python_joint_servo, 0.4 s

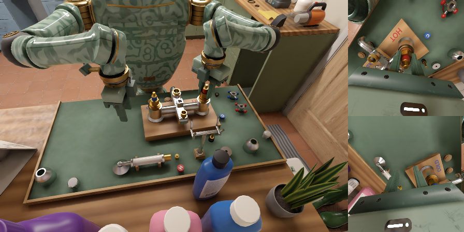R joints 102 23 -77 89 -134 129 125, 518 -90 1037, 0 1 -100, -97 25 0, 39. L joints 94 42 -69 112 -139 137 143, 453 183 1022, 0 0 -100, 82 57 0, 26. Torso joints 280. Base. Camera 892 -19 1440, -63 13 -76, 17 98 3
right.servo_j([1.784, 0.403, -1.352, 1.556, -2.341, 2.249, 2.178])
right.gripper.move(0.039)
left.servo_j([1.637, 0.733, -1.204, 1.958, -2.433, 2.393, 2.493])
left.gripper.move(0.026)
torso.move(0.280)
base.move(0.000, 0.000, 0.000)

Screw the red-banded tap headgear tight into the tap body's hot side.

right.servo_j([1.784, 0.403, -1.353, 1.554, -2.341, 2.249, 2.176])
left.servo_j([1.687, 0.745, -1.272, 1.956, -2.356, 2.313, 2.144])
left.gripper.move(0.000)
